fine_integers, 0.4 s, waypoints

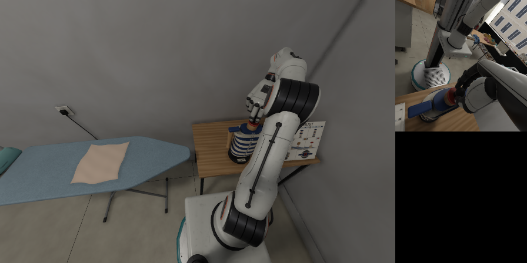R 507 -251 407, 0 -1 -100, -68 73 -1, 21, tips 18 45 176, 34 85 178, 9 88 178, -14 61 79, -32 59 72. Base. Camera 19 145 921, 64 -8 -77, -13 -99 0
50736,-25062,40717,11543,-29191,120,2051,1805,4474,17576,3398,8516,17752,861,8793,17843,-1419,6111,7915,-3160,5904,7185,0,0,0

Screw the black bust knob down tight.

50773,-25110,40930,10715,-29559,153,544,2915,7568,16479,3148,7073,17186,803,7055,17100,-1436,6157,7907,-3106,5901,7176,9,7,1
